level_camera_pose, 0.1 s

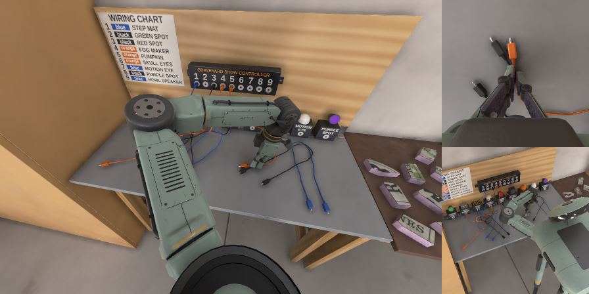R 142 524 425, -18 98 2, 7 0 100, 3. Base. Head 11 46. Camera 548, 0 71 70, 100 0 0
R535631356482598502507500600003 B500500500 E500500

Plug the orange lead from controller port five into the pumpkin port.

R535631356482598502507500600000
